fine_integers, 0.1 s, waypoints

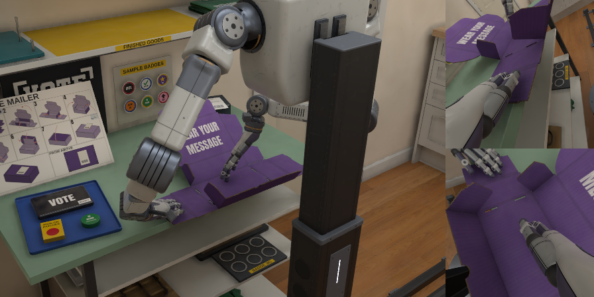R 251 -35 876, -59 -3 -81, 65 58 -49, 24, tips 55 104 74, 27 143 97, 3 143 112, -18 145 97, -40 122 86. L 254 300 790, 9 -13 -99, -54 83 -16, 31, tips 55 -104 74, 28 -144 96, 6 -156 98, -18 -146 96, -39 -121 88. Base. Camera -900 934 1766, 71 -53 -47, -59 -80 0
25143,-3513,87591,-11704,-22825,4156,2425,5537,10370,7420,2665,14320,9670,254,14271,11208,-1784,14479,9750,-3990,12233,8572,25353,29990,78974,-8837,29534,-2341,3127,5548,-10415,7419,2756,-14443,9557,606,-15640,9784,-1788,-14596,9572,-3946,-12099,8780,0,0,0

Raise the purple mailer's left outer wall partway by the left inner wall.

24924,-3534,87017,-11664,-22585,4453,2850,5624,10419,7427,2660,14271,9702,159,15175,10398,-1795,14459,9757,-3978,12178,8591,25162,30529,78306,-8918,29670,-1772,1565,5470,-10410,7433,2629,-14084,9954,352,-14697,10825,-1913,-14090,10093,-4021,-12266,8527,-26,27,-6
